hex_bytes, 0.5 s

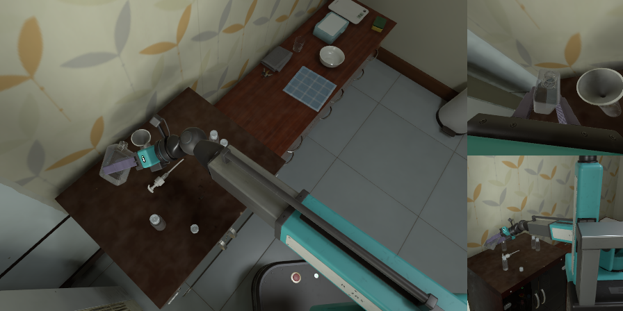R -301 780 308, -88 46 -11, 31 73 61, 46. Camera 896, 6 91 41, 100 -6 0

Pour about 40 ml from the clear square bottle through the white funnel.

9177E07AA99396EB60AEC
